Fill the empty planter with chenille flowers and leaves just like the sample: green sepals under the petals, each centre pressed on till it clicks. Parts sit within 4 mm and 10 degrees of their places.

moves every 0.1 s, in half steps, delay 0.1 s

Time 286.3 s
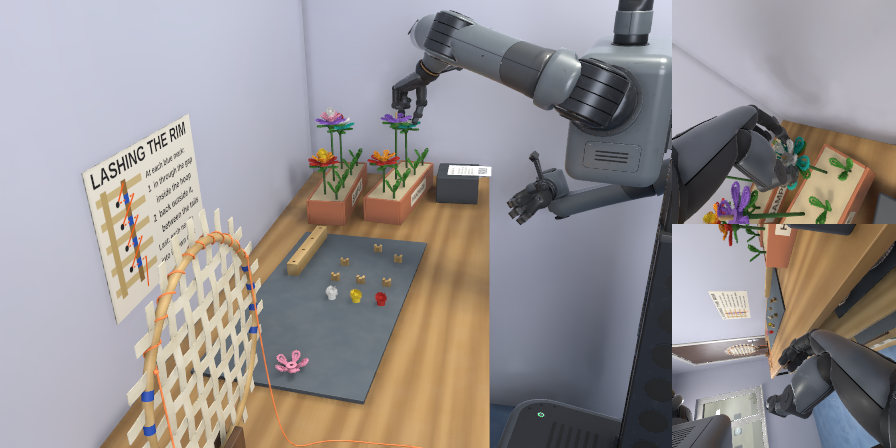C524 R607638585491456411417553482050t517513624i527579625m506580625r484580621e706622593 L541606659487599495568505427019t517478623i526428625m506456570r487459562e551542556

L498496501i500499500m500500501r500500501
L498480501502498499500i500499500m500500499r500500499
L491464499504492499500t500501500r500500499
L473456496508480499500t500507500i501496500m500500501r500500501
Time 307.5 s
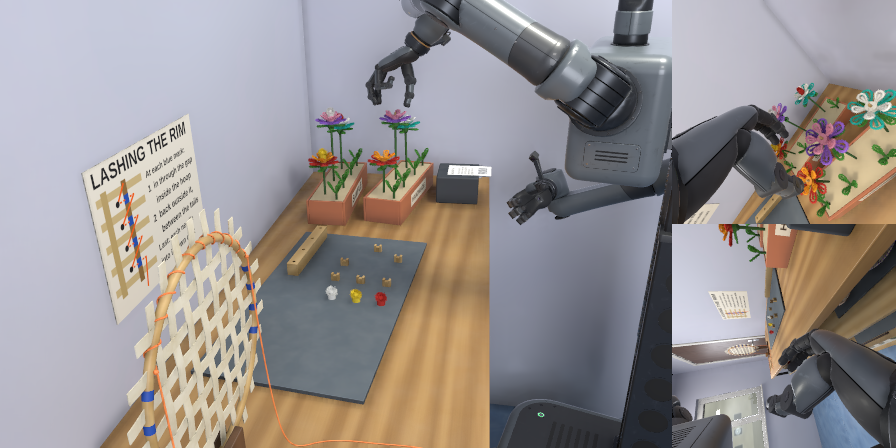C524 R607638585491456411417553482050t517513624i527579625m506580625r484580621e706622593 L526585619491597480593501462056t517490623i527418625m506417625r487459566e546519530

L468520388494456506500t500490500i499510500m500511500
L470524388493460504500t500493500i500505500m500505500e495488451
L471528390493462504500t500498500i500503500m500503500
L473530389494462506500t500498500
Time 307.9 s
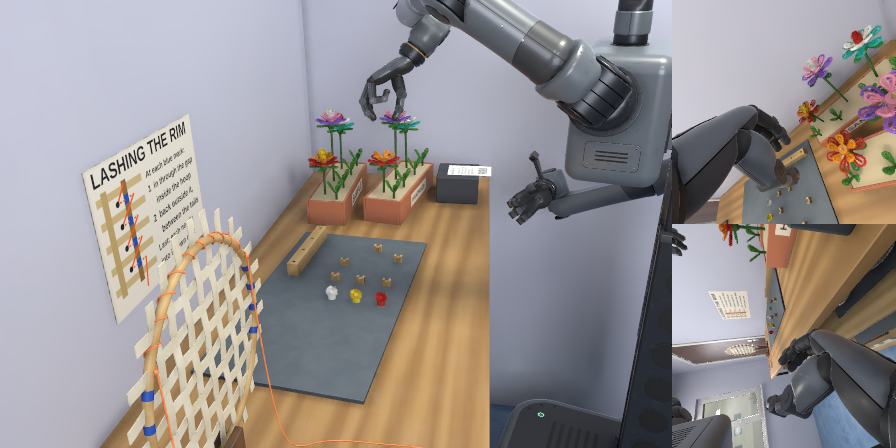C524 R607638585491456411417553482050t517513624i527579625m506580625r484580621e706622593 L519589594495596473600504494033t517478624i526428625m506429625r487459566e545517518

L473534389496464506500t500497499i500503499m500503499
L473536391498464507500t500499500i500501500m500501500
L473538391498466507500t500497500i500502500m500502500
L476542392498466507500t500493499i500504500m500504499r500500498
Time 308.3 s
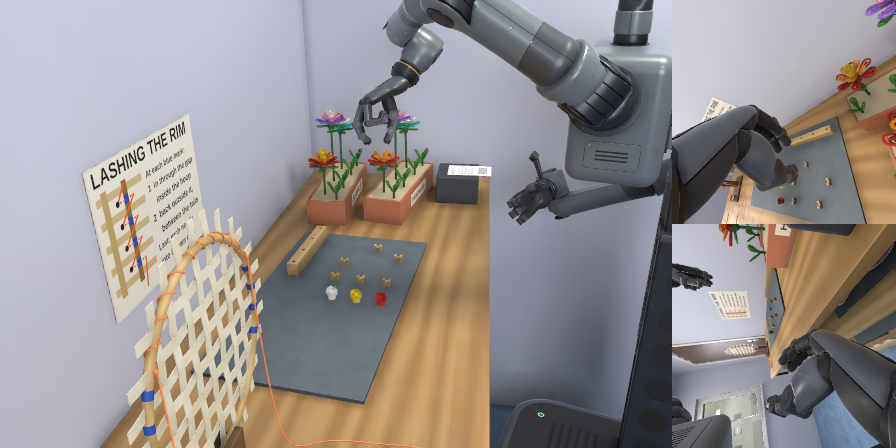C524 R607638585491456411417553482050t517513624i527579625m506580625r484580621e706622593 L513597570497596471597509521029t517476623i526431624m506431624r487459566e543519505

L478544392498466507500t500500501i500499500m500499500r500500501e497512446
L478546394500466506500t500502500i500498500
L479546395502466508500
L479550395502466508500t500502500
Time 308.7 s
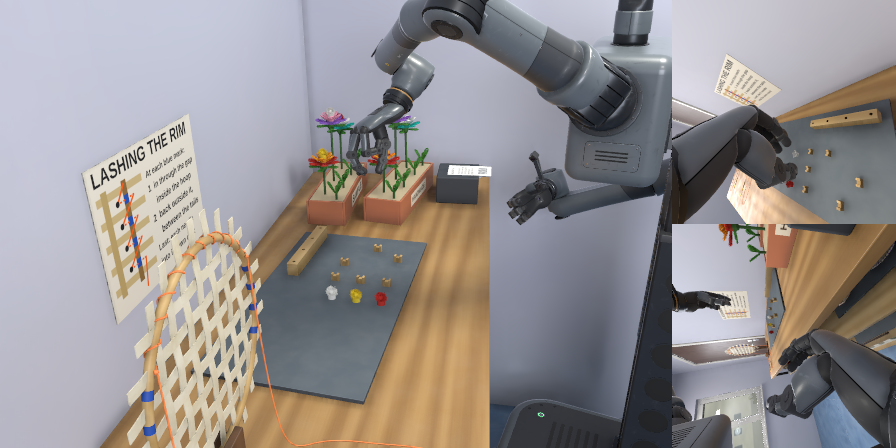C524 R607638585491456411417553482050t517513624i527579625m506580625r484580621e706622593 L508607547500596471588514546028t517475624i526430624m506430624r487459567e543523492

L479554395502466508500
L480556399505464509500
L483560402509462510500
L484564404512460511500e508544439
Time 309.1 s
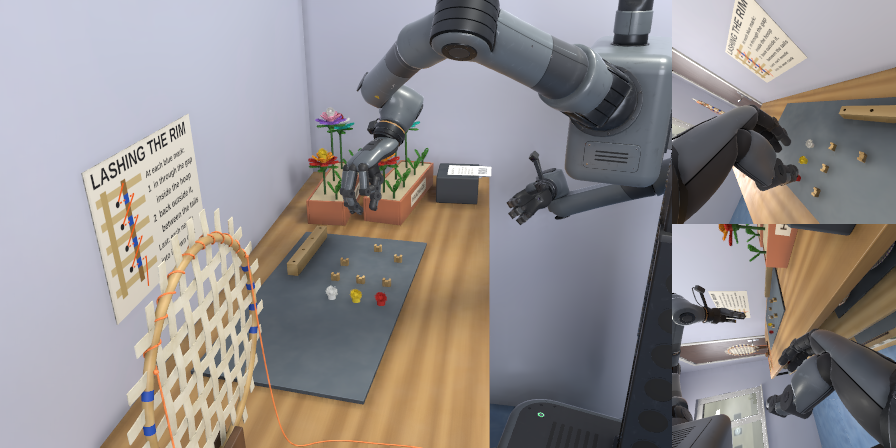C524 R607638585491456411417553482050t517513624i527579625m506580625r484580621e706622593 L504619524501597476571516568030t517477624i526430624m506430624r487459567e544530480

L488570411516458510500e508552441
L491570425520456508500e511546448
L492558450521460506500
L498542475520468502500
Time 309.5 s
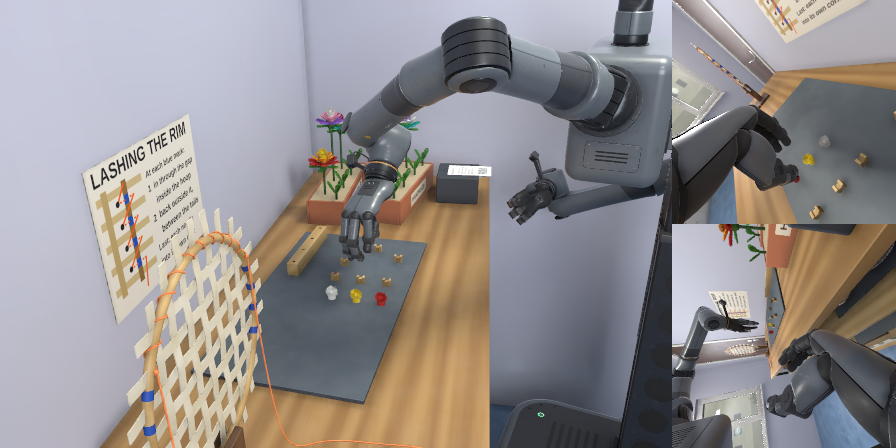C524 R606638585491456411417553482050t517513624i527579625m506580625r484580621e706622593 L502634506500599489544510589030t517477624i526430624m506430624r487459567e546539469

L499528492515478501500
L499516498511486501500
L500506500
hold
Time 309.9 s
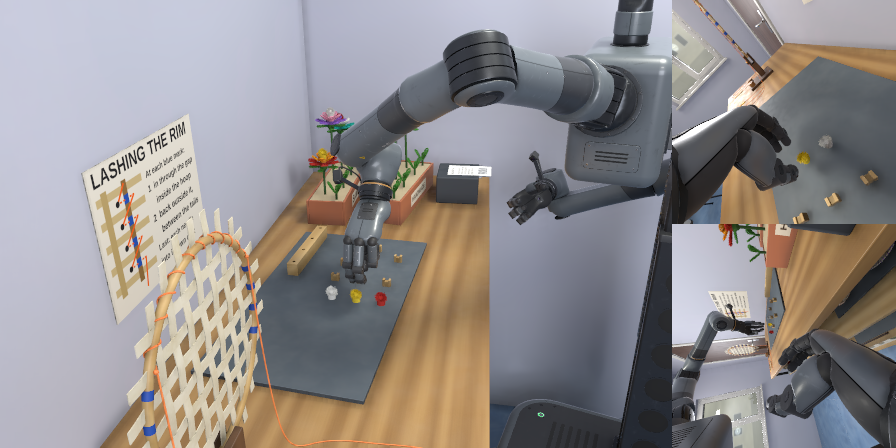C524 R607638585491456411417553482050t517513624i527579625m506580625r484580621e706622593 L501640505501600499531501595030t517477624i526430624m506430624r487459567e546541468

hold
hold
hold
L500500500
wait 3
L493508498501500502500
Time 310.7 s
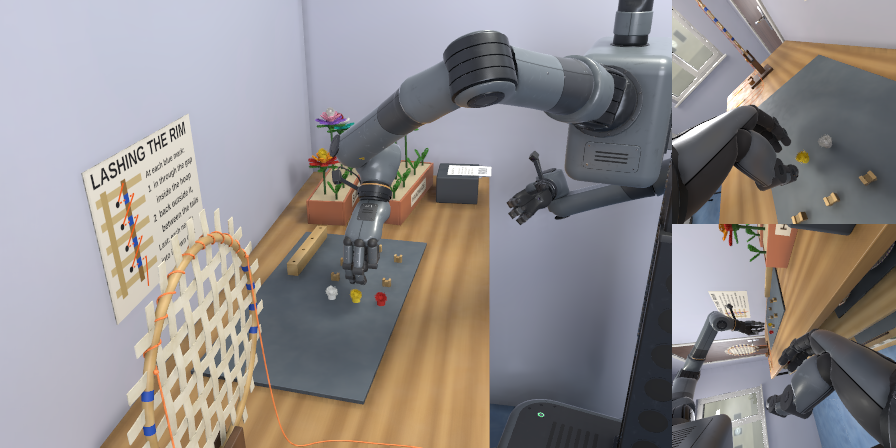C524 R607638585491456411417553482050t517513624i527579625m506580625r484580621e706622593 L501640505501600500531500595030t517477624i526430624m506430624r487459567e546541468

L487518494
L489526493
L492528496
L496528499
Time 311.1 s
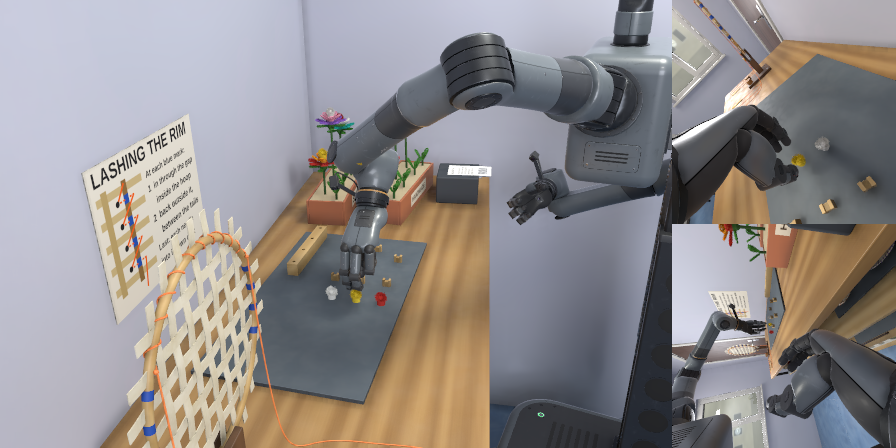C524 R607638585491456411417553482050t517513624i527579625m506580625r484580621e706622593 L499644504500600500531500595030t517477624i526430624m506430624r487459567e544543470

L500524500
L500518500
L500512500
L500506500
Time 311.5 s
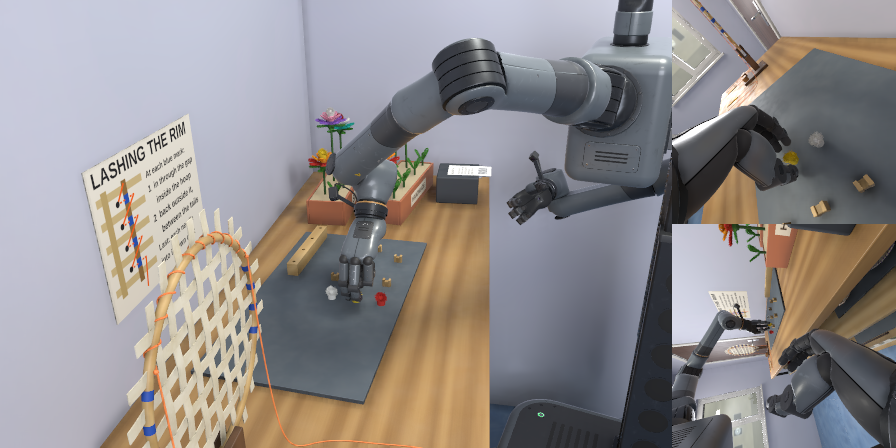C524 R607638585491456411417553482050t517513624i527579625m506580625r484580621e706622593 L499649504500600500531500595030t517477624i526430624m506430624r487459567e542545471

L500502500
hold
hold
Lt500495500i500504500m500505500
hold
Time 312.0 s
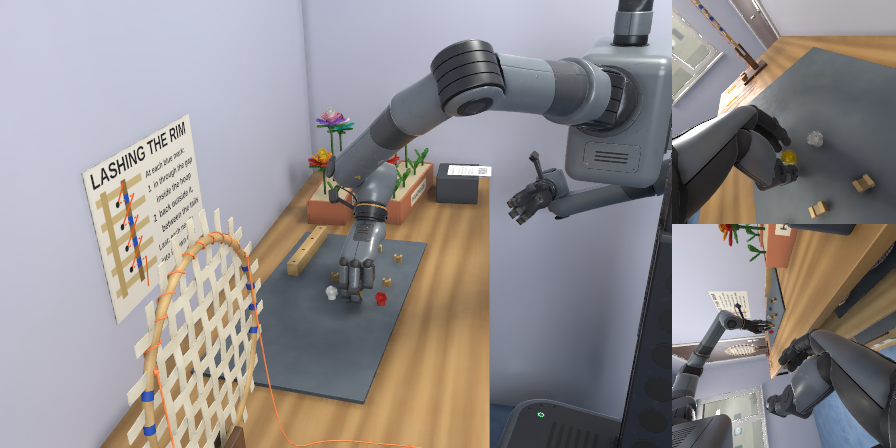C524 R607638585491456411417553482050t517513624i527579625m506580625r484580621e706622593 L499649504500600500531500595029t517476624i526431625m506431624r487459567e542545471

Lt500495500i500504500m500505500
Lt500496500i500505500m500505500
Lt500496500m500505500
Lt500496500i500505500m500505500
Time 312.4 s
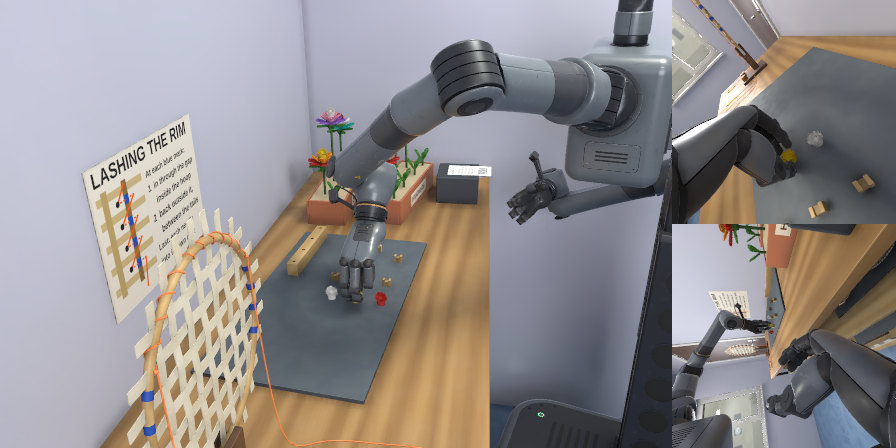C524 R607638585491456411417553482050t517513624i527579625m506580625r484580621e706622593 L499649504500600500531500595017t517470624i525436625m506437625r487459567e542545471

Lt500501500i500500499m500505500
Lt500497499i500502499m500501499
Lt501491497i500504499m500503498r500500498
Lt501486496i500506499m500503498r500500497
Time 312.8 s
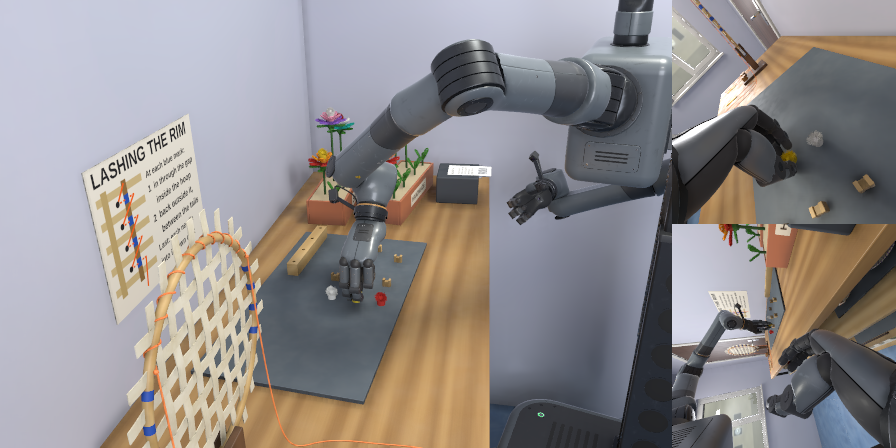C524 R607638585491456411417553482050t517513624i527579625m506580625r484580621e706622593 L499649504500600500531500595016t517470624i525437624m506440625r487459567e542545471

Lt501488497
Lm500504498r500500497
Lm500505498r500500497
Lr500500497
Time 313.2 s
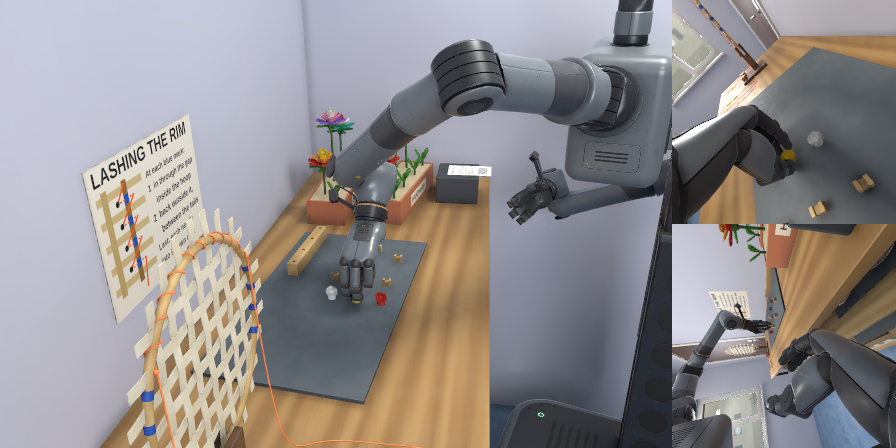C524 R607638585491456411417553482050t517513624i527579625m506580625r484580621e706622593 L499649504500600500531500595013t517468623i525437625m506439624r487459563e542545471

Li499506498r500500497
L500494500t502489497r500500497
L500484500i499507498
L500472500t502488497r500499497
